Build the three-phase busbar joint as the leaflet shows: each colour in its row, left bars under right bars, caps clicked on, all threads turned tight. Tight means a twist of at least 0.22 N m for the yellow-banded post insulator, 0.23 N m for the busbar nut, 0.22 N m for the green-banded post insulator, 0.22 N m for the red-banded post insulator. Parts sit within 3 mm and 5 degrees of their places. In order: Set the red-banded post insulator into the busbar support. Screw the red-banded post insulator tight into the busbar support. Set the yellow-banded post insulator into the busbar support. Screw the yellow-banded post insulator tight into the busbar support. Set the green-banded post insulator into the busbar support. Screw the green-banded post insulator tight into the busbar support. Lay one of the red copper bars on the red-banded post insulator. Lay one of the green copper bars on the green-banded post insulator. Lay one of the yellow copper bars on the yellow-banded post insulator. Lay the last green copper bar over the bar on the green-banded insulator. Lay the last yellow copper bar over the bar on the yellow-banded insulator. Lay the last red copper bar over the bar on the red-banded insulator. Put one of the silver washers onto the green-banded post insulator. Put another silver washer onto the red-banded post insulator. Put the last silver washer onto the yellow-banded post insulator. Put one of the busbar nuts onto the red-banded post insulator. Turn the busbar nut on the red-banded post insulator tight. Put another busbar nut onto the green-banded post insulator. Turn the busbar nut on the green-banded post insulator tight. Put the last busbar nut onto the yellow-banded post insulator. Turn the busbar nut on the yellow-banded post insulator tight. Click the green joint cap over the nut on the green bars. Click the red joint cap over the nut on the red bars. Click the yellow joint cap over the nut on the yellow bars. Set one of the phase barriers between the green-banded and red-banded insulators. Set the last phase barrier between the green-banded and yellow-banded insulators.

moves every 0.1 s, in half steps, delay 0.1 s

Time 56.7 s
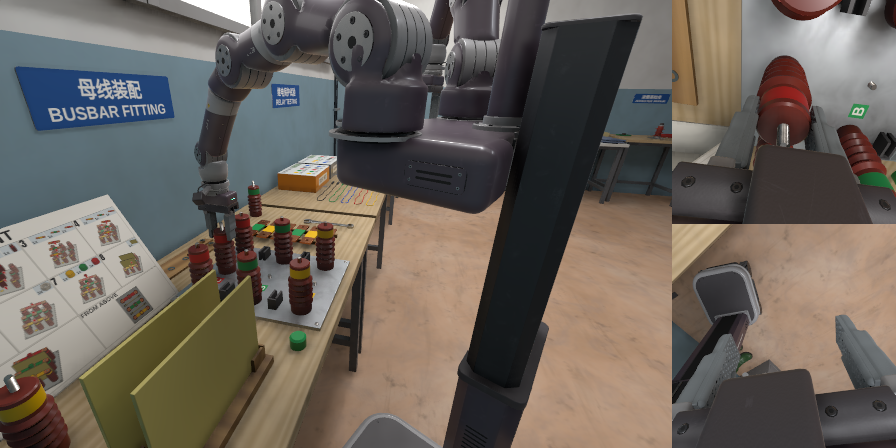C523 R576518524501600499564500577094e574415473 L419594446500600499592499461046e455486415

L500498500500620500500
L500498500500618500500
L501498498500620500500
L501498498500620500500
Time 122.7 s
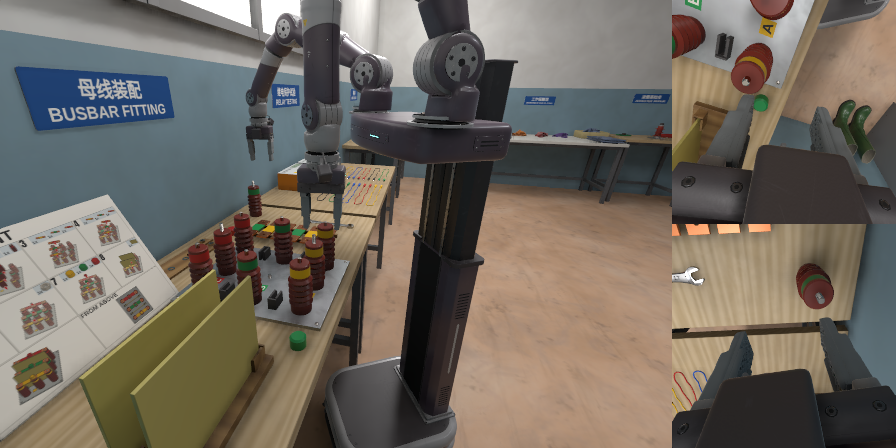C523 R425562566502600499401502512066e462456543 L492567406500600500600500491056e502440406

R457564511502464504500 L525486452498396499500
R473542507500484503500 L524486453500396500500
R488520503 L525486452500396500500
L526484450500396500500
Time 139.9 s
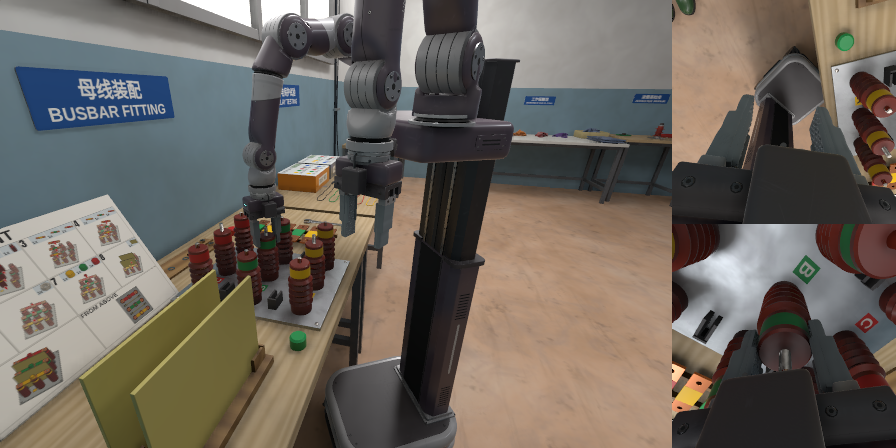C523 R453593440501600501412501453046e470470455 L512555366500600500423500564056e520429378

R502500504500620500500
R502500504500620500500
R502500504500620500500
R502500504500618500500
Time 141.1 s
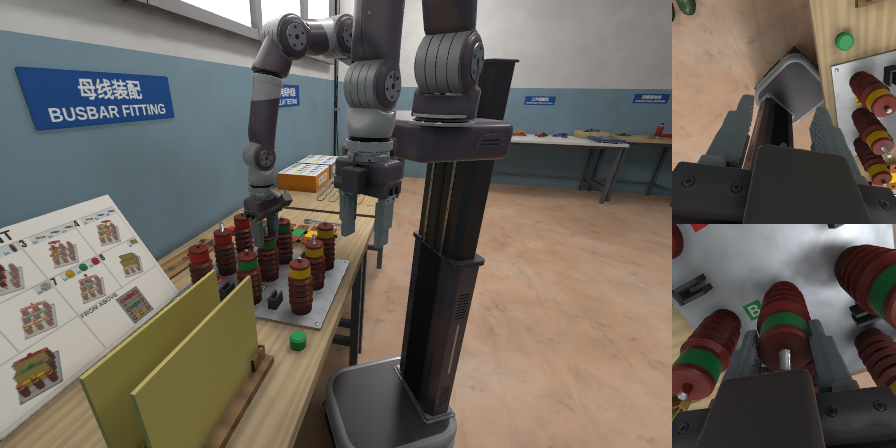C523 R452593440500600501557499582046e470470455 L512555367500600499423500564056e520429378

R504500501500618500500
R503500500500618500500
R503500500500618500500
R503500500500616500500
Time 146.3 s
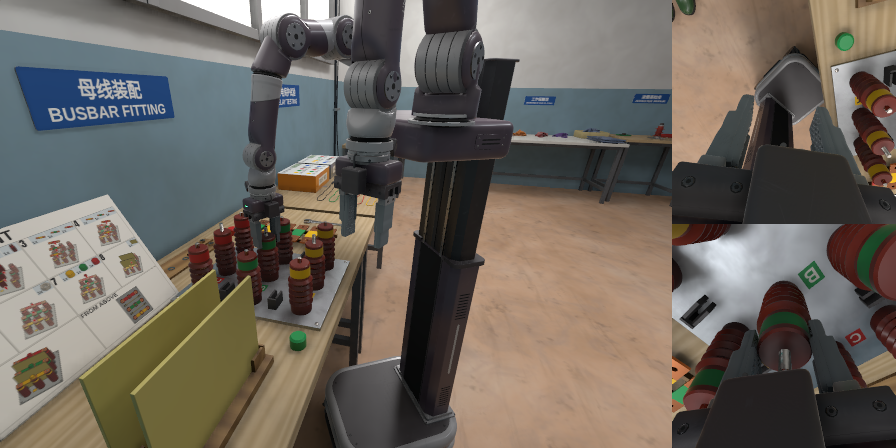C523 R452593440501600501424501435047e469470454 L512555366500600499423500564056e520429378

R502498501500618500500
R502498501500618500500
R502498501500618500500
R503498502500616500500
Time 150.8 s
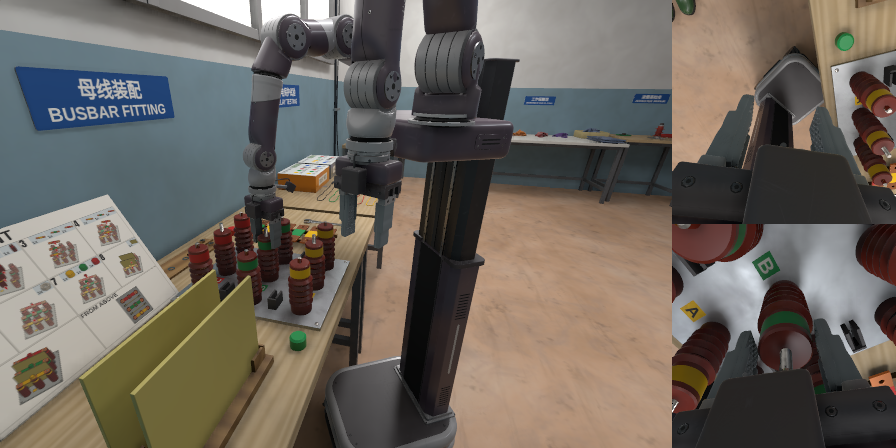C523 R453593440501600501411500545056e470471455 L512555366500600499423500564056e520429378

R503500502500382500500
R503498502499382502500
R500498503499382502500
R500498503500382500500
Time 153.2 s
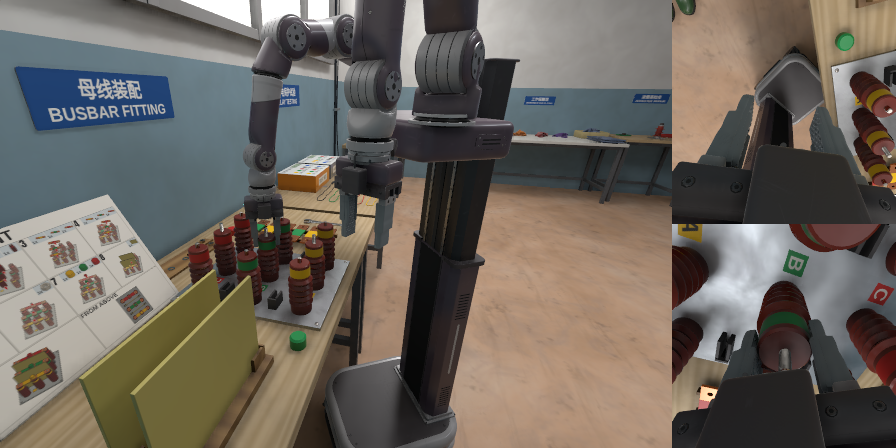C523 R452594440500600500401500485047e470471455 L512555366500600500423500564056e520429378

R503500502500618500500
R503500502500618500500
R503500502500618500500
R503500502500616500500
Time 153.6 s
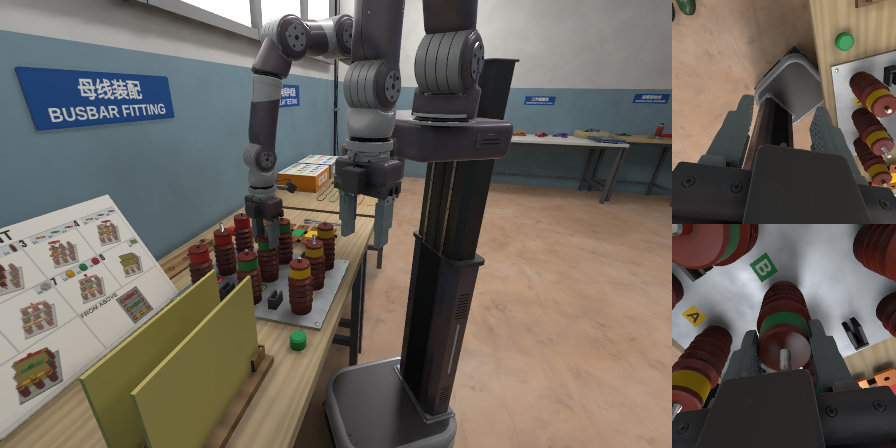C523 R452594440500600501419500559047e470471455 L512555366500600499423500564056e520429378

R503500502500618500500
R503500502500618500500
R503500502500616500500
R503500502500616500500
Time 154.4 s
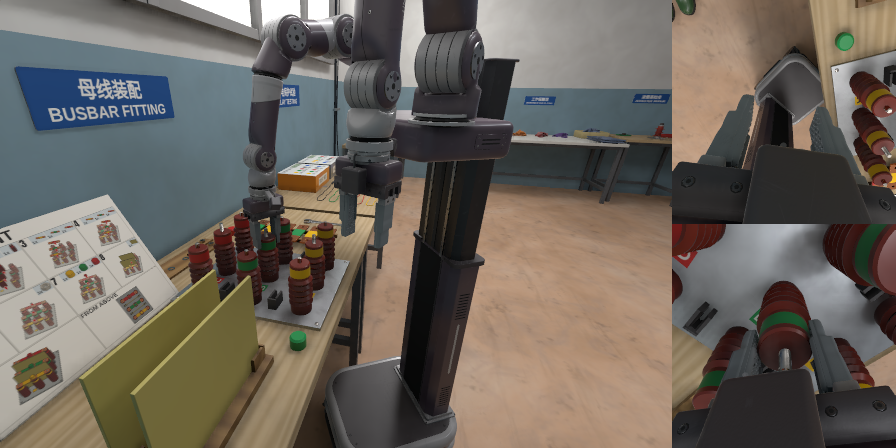C523 R452594440500600501581499559047e470471455 L512555366500600499423500564056e520429378

R502500501500616500500
R502500501500618500500
R502500501500610500500
R502500501499568502500
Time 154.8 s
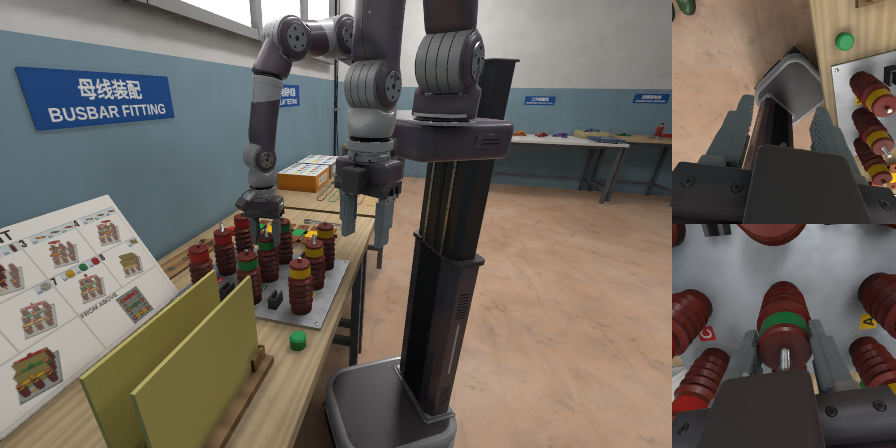C523 R452594440501600501597500475047e470471455 L512555366500600499423500564056e520429378

hold
hold
hold
R502500501500498500510
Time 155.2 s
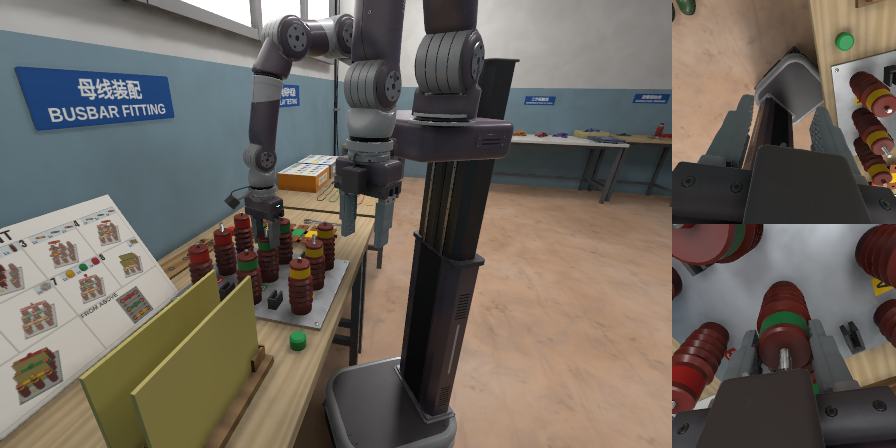C523 R452594440500600501584500446047e470471455 L512555366500600499423500564056e520429378

hold
hold
hold
R502498501500476500500
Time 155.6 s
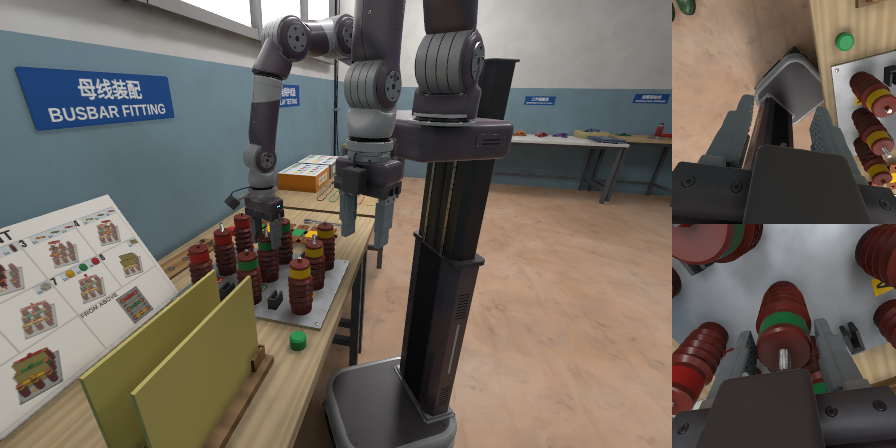C523 R452594440500600501585500447057e470471455 L512555366500600500423500564056e520429378

R500498503500432500500
R500498503500402500500
R502498504498392499500
R502498501498392499500
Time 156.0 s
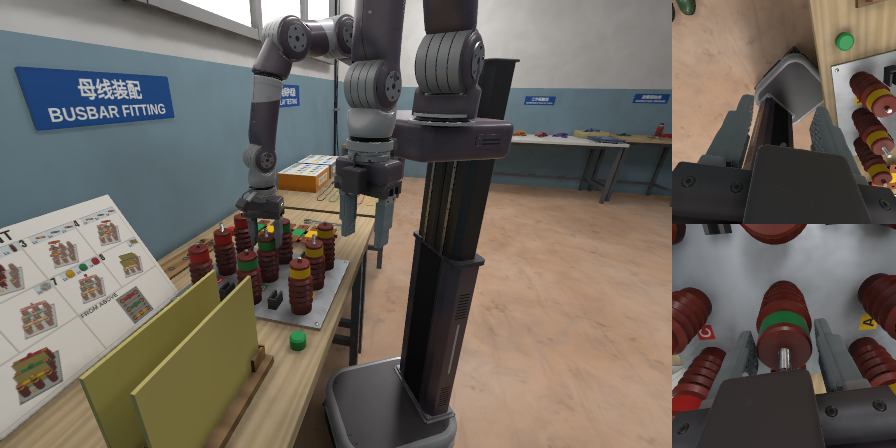C523 R452594440500600501600500497057e470471455 L512555366500600499423500564056e520429378

R500498503500392500500
R500498503500392500500
R502498501500392500500
R502498501498392499500
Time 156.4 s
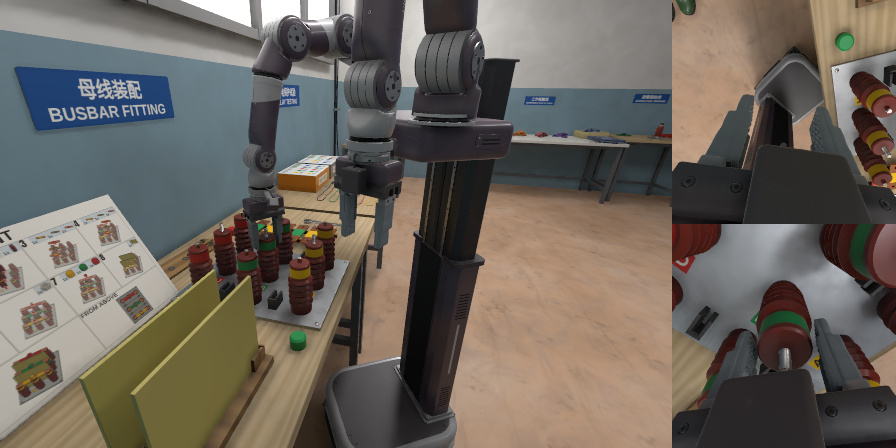C523 R452594440500600501571499570057e470471455 L512555366500600499423500564056e520429378

R502498504498392499500
R500498503500392500500
R500500503499392502500
R502500501500392500500
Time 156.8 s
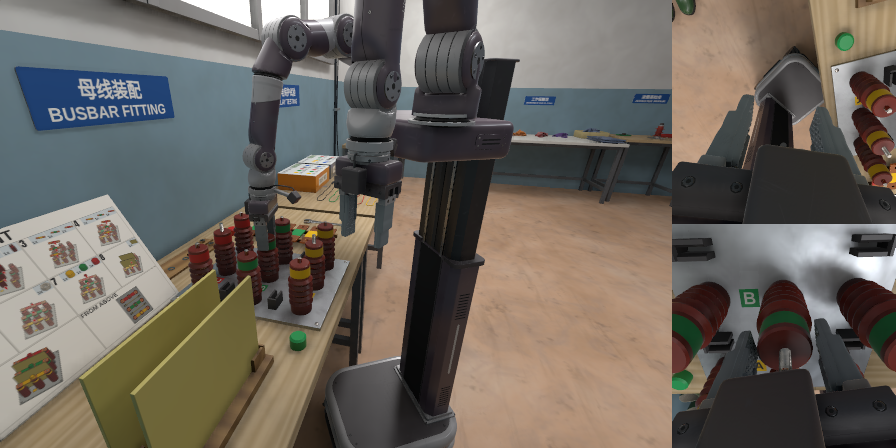C523 R452594440500600501498499600057e470471455 L512555366500600499423500564056e520429378

R503498502500392500500
R502498501500392500500
R500498503500392500500
R500498503500392500500
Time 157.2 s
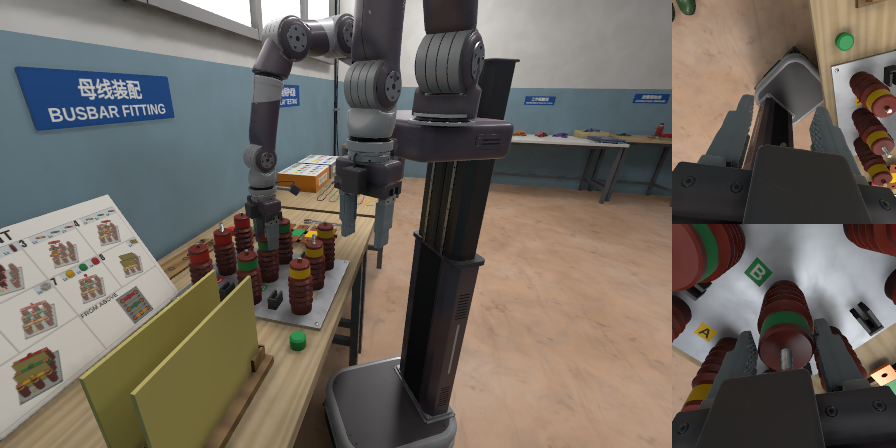C523 R452594440500600501426500568057e470471455 L512555366500600499423500564056e520429378

R500498503500392500500
R500498503500416500487
R502498504500460500500
hold
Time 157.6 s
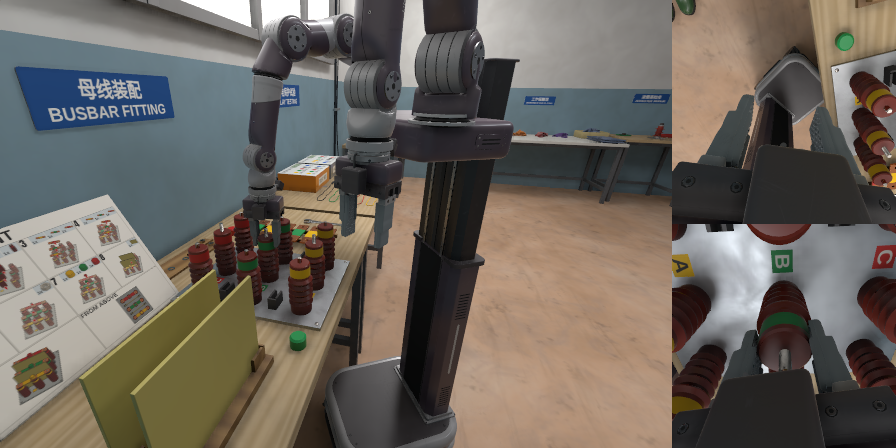C523 R452594440500600501400500507046e470471455 L512555366500600499423500564056e520429378

R503498502500500500496
R503498502500524500500
R503498502500568500500
R503498502500598500500
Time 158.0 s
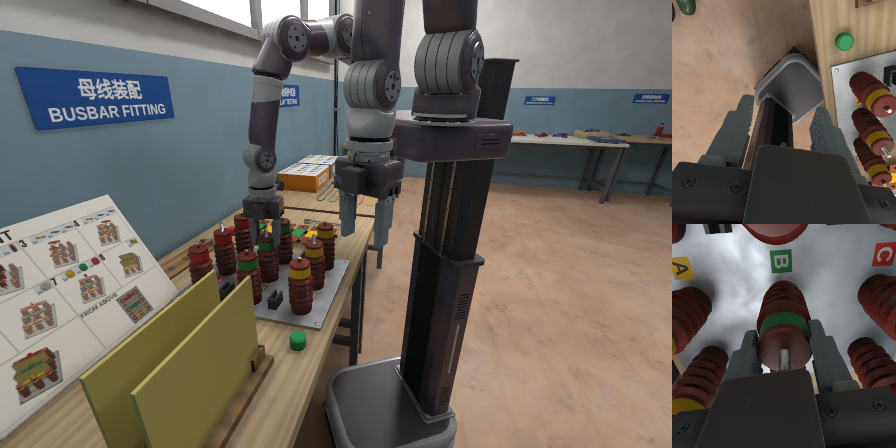C523 R452594440500600501402500519046e470471455 L512555366500600499423500564056e520429378

R503498502500608500500
R503498502500608500500
R503498502500610500500
R503498502500610500500
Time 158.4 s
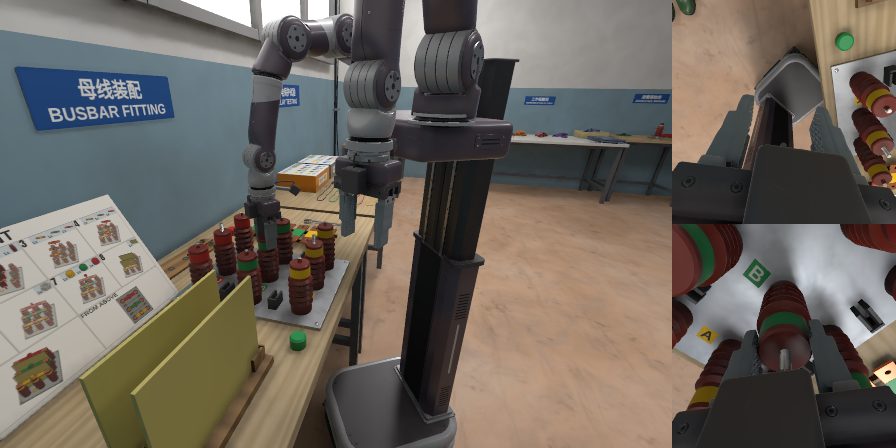C523 R452594440501600501445500584046e470471455 L512555366500600499423500564056e520429378

R503498502500608500500
R503498502500606500500
R503498502500606500500
R503498502500608500500
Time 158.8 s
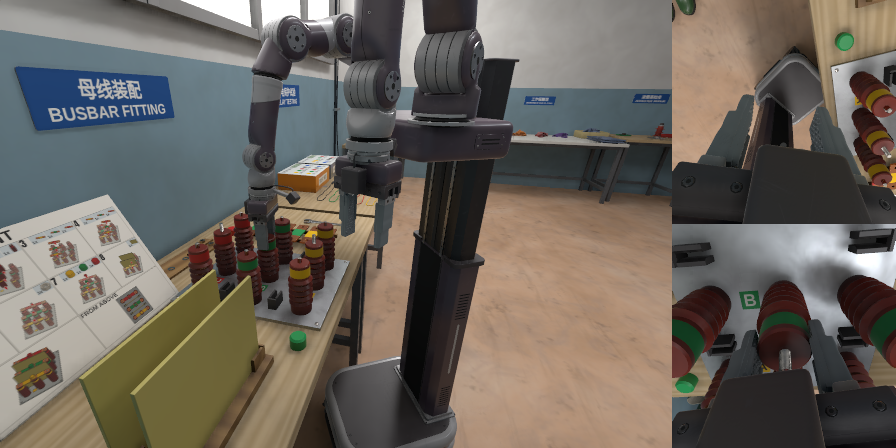C523 R452594440501600501523499597046e470471455 L512555366500600499423500564056e520429378

R503498502500608500500
R503498502500608500500
R502498501500608500500
R502498501500610500505
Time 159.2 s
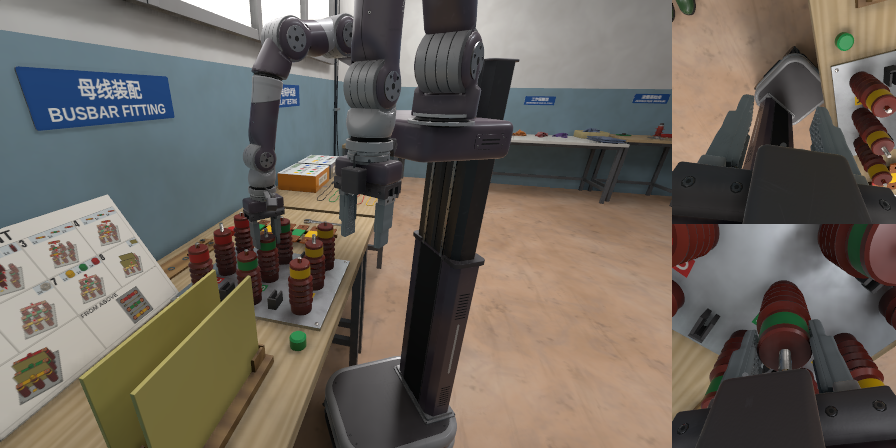C523 R452594440501600500585499553047e470471455 L512555366500600499423500564056e520429378

R502498501502614501500
R502498501500612500500
R503498502500616500500
R502498504500590500500
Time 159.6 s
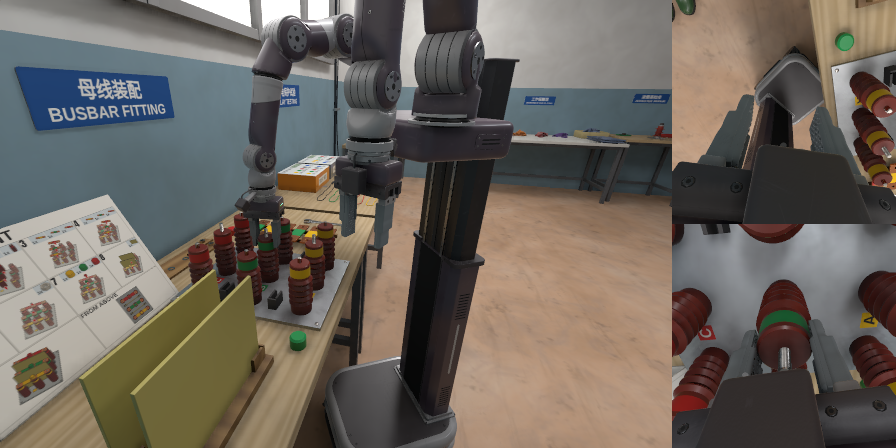C523 R452594440500600501599500485047e470471455 L512555366500600500423500564056e520429378

R502498504500546500500
hold
R503498502500508500500
hold
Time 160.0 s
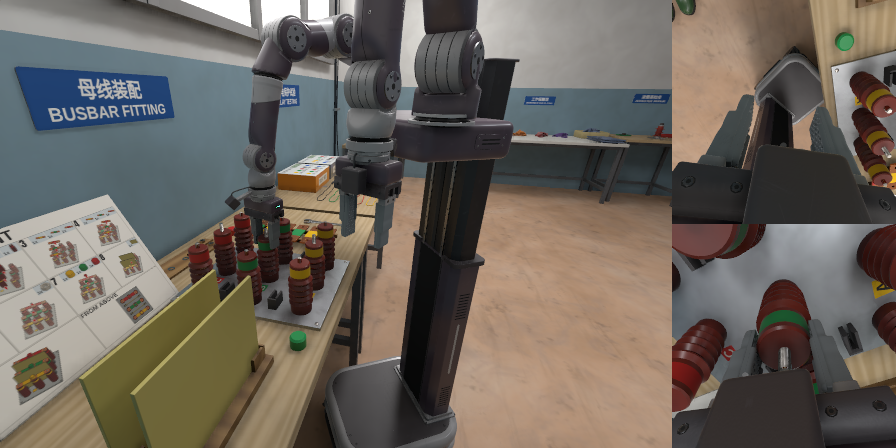C523 R452594440500600501586500450046e470471455 L512555366500600499423500564056e520429378

hold
R504498505500506500510
hold
R502498501
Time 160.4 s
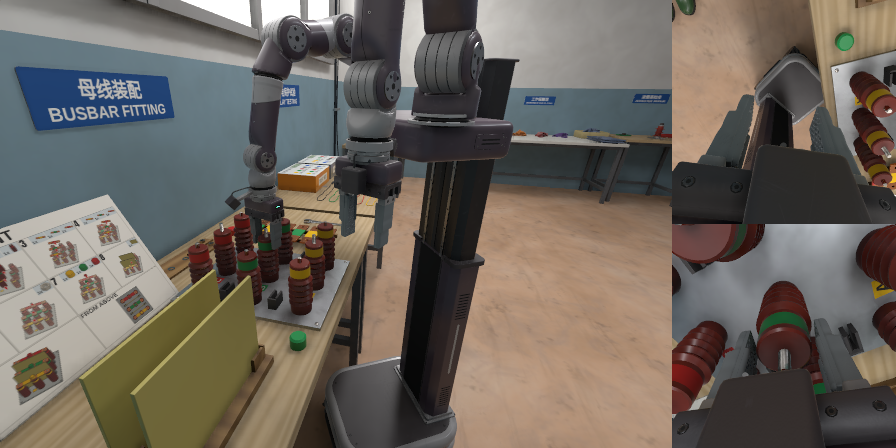C523 R453594440500600501586500448056e470471455 L512555366500600499423500564056e520429378

hold
hold
hold
R500476503
R502446504
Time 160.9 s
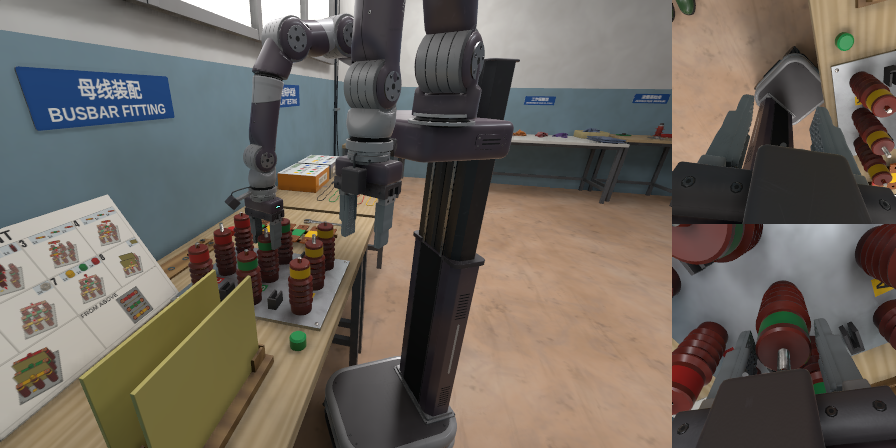C523 R452594440500600501585500447056e470471455 L512555366500600499423500564056e520429378

R500412510
R500386520500498500500
R500376544500494500500
R500384569501492498497
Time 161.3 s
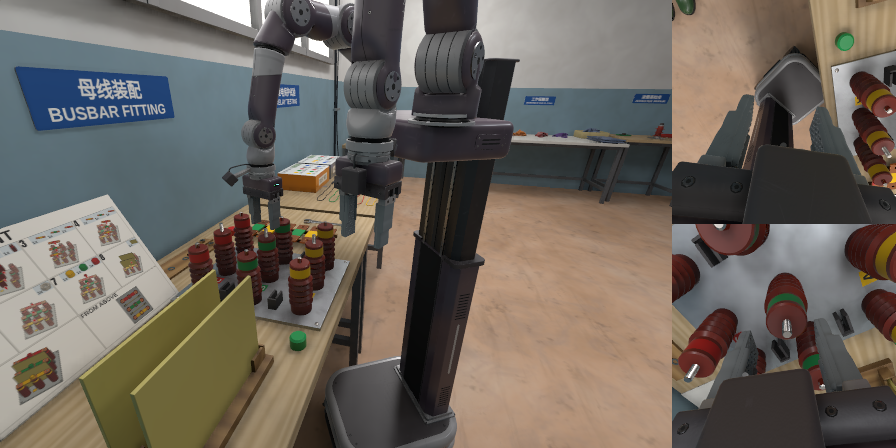C523 R452577441500600500585500447056e473455459 L512555366500600500423500564056e520429378

R499404598501490498500
R498428619501488498500
R497454634501488498500e495446585 Le502500501
R497476641503490500496
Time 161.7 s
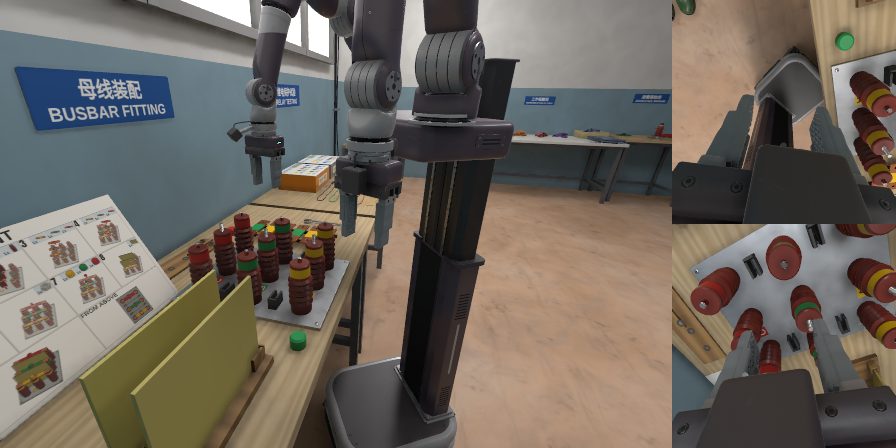C523 R452556460500600499589500454053e476435475 L512555366500600500423500564056e520429378

R497496641503490500500
R499516642503488500500
R499542635503488500500
R502566624503490500497
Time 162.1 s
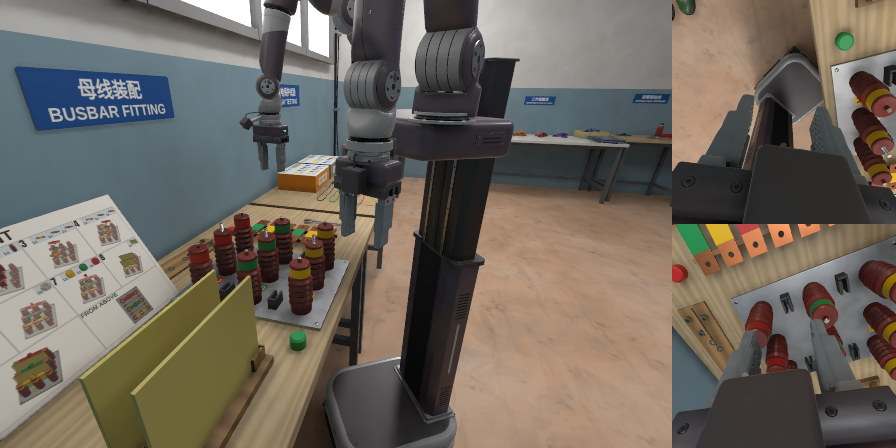C523 R451555489500600499592499461049e472431494 L512555367500600500423500564056e520429378

R501592604503488500500
R500608582502488501500
R502606556502490501500
R504596535502492501500
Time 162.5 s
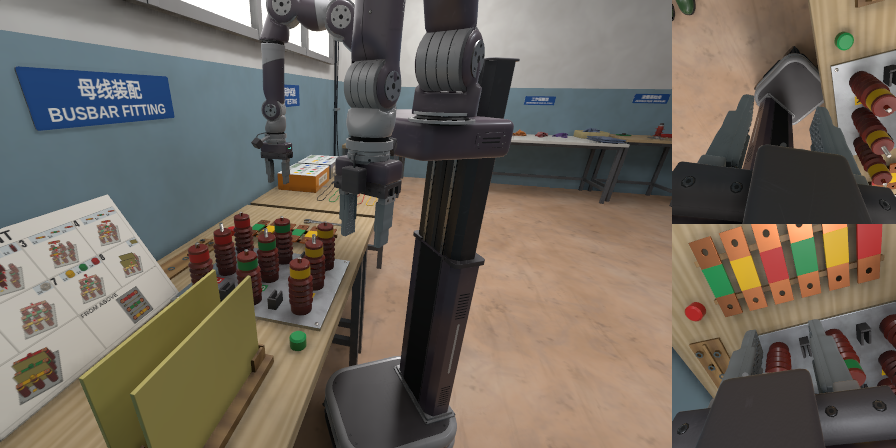C523 R451570510501600500595499467046e461447510 L512555367500600499423500564056e520429378

R502592524500494503500
R503604517500494503500
R503614512502494501500e464614516 Le502500501
R503594507
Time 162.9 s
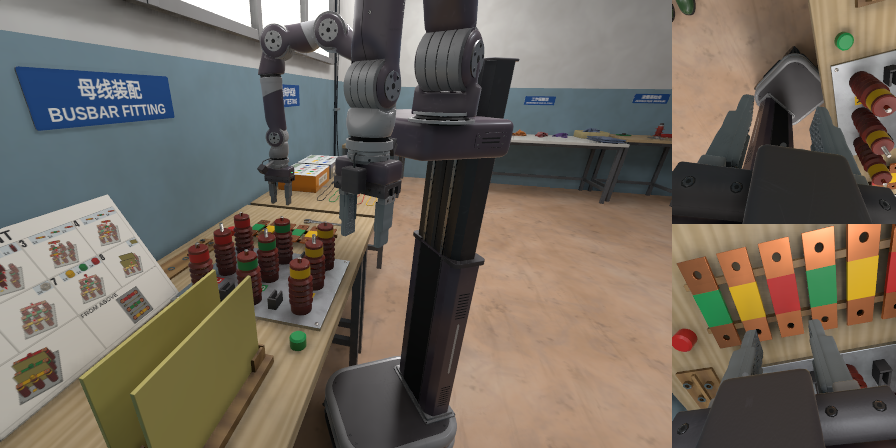C523 R450591517501600500596499472046e455468517 L512555367500600499423500564056e520429378

R503566502
R503532500
hold
hold
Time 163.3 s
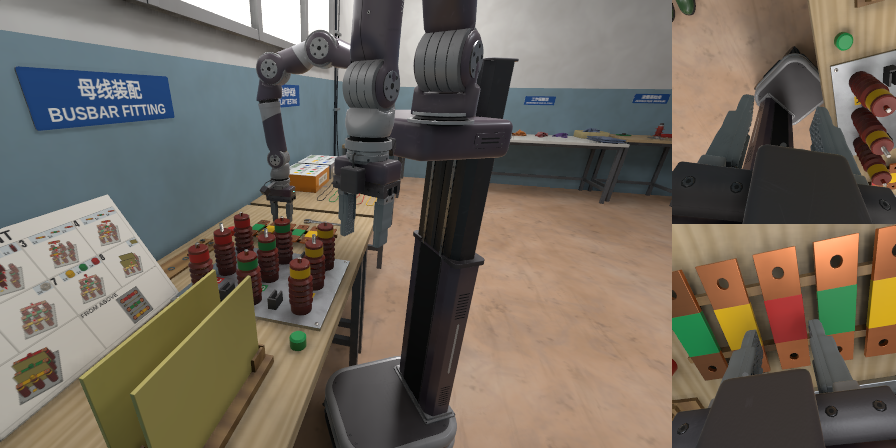C523 R450609518501600500597499474046e451483518 L511555367500600499423501564056e521429378

hold
hold
hold
hold
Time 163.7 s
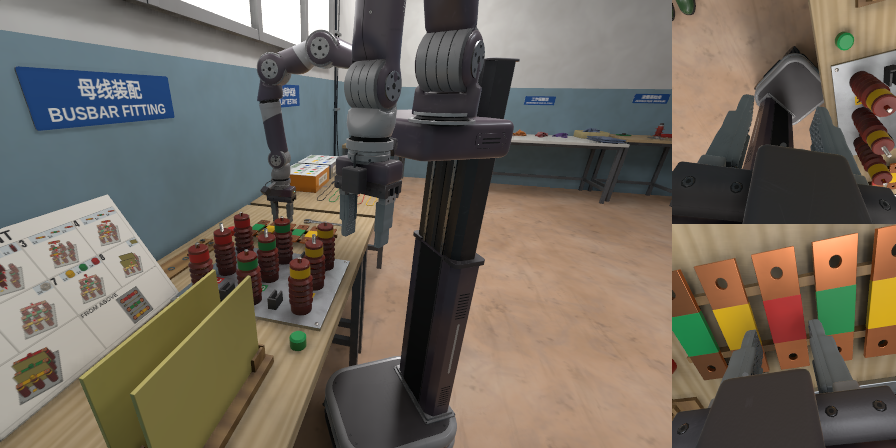C523 R451610518500600500597500474046e451483517 L512555367500600499423500564056e521429378

hold
R501498498
hold
hold
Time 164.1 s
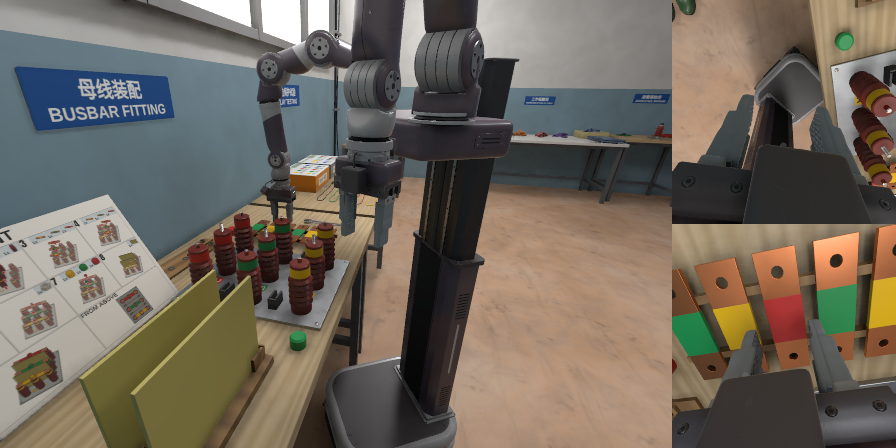C523 R450610518500600500597500474046e451483517 L512555367500600499423500564056e521429378

R502500501
R502508501
R504522501
R506534499
R506538499
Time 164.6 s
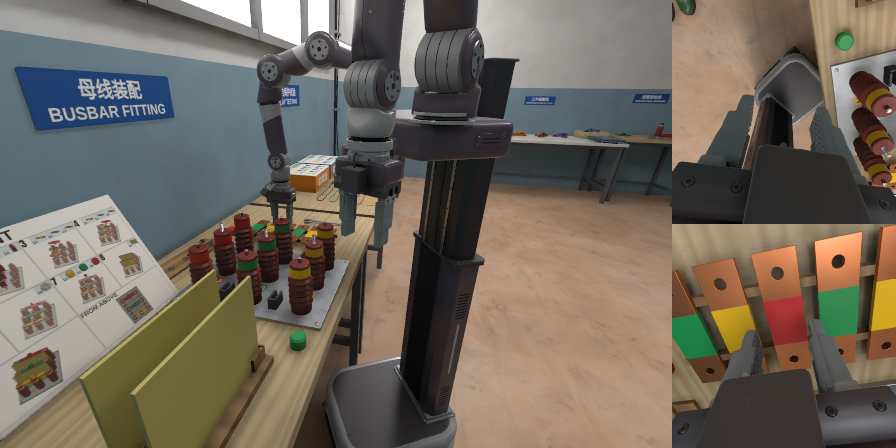C523 R451612518501600500597500474046e451485517 L512555367500600499423500564056e521429378

R506536499
R503530500
R503520500
hold
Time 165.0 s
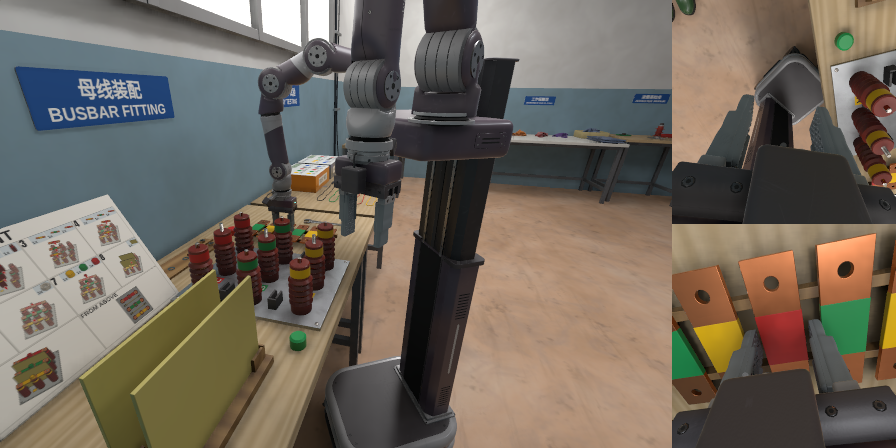C523 R451620518501600500597499474046e452493517 L512555367500600499423500564056e521429378

hold
hold
R502498501500500500489
hold
